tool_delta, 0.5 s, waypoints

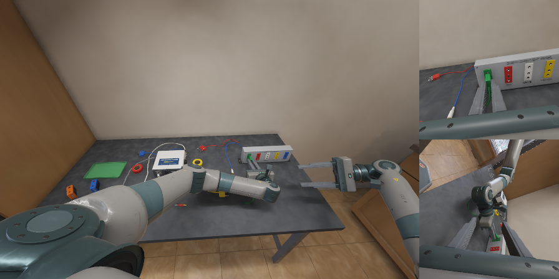R 402 515 406, -91 35 21, -18 -80 57, 68. L 241 634 605, -6 28 96, 100 0 6, 11. Base. Head 29 38. Camera 694, 0 61 79, 100 0 0

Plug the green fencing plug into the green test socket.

R500500500 L505500517500500500490 B500500500
